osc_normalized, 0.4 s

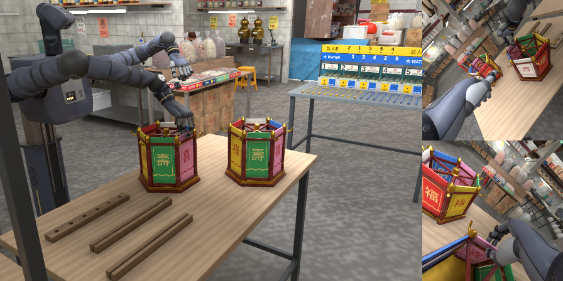R 650 -13 224, 7 -1 -100, 97 -21 7, 9, tips 15 34 124, 24 58 125, 6 58 125, -10 42 56, -22 41 51. L 455 333 351, 0 0 -100, -86 51 0, 0, tips 64 -96 80, 22 -63 93, 5 -64 98, -12 -60 93, -30 -54 80. Base. Camera 1205 -1152 652, -34 87 -34, 93 36 -1

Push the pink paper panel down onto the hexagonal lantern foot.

[-0.021, -0.010, 0.325, 0.000, 0.000, 0.000, -0.46, 0.000, -0.158, 0.001, 0.000, 0.159, 0.000, 0.000, 0.159, 0.000, 0.004, -0.008, 0.027, 0.006, -0.008, 0.020, 0.000, 0.000, 0.000, 0.000, 0.000, 0.000, 1.00, 0.000, 0.000, 0.000, 0.000, 0.000, 0.000, 0.000, 0.000, 0.000, 0.000, 0.000, 0.000, 0.000, 0.000, 0.000, 0.000, 0.000, 0.000]
